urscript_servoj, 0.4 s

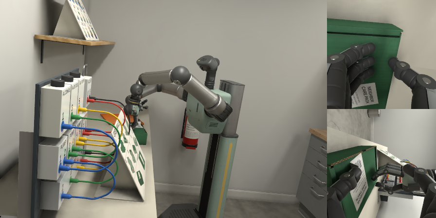R joints 93 70 -105 114 -12 50 67, 460 -102 985, -12 97 -20, -6 20 98, 68, tips 0 -42 145, 23 102 129, 0 43 147, -23 101 130. L joints 124 12 -117 93 -67 24 -12, 567 41 942, 14 -1 -99, 99 -3 14, 20, tips 0 20 145, 23 -18 146, 0 -18 146, -23 -18 147. Torso joints 609. Base. Camera 912 1725 1451, -31 -93 -21, -95 29 13
servoj([1.6184, 1.2132, -1.8343, 1.9905, -0.2058, 0.8683, 1.1679]) # right
rq_move(118) # right
set_thumb([0.000, -0.042, 0.145]) # right
set_index([0.023, 0.102, 0.129]) # right
set_middle([0.000, 0.043, 0.147]) # right
set_ring([-0.023, 0.101, 0.130]) # right
servoj([2.1682, 0.2066, -2.0421, 1.6232, -1.1703, 0.4252, -0.2042]) # left
rq_move(214) # left
set_thumb([0.000, 0.020, 0.145]) # left
set_index([0.023, -0.018, 0.146]) # left
set_middle([0.000, -0.018, 0.146]) # left
set_ring([-0.023, -0.018, 0.147]) # left
set_torso([0.609])
set_base([0.000, 0.000, 0.0000])

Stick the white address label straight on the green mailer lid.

servoj([1.6091, 1.2029, -1.8354, 1.9849, -0.1999, 0.8632, 1.1647]) # right
rq_move(113) # right
set_thumb([0.000, -0.045, 0.145]) # right
set_ring([-0.023, 0.103, 0.129]) # right
servoj([2.1462, 0.1983, -2.0521, 1.6304, -1.1570, 0.3972, -0.1907]) # left
rq_move(198) # left
set_thumb([0.000, 0.020, 0.146]) # left
set_index([0.023, -0.026, 0.150]) # left
set_middle([0.000, -0.025, 0.150]) # left
set_ring([-0.023, -0.030, 0.151]) # left
set_torso([0.608])
set_base([0.000, 0.000, -0.0002])
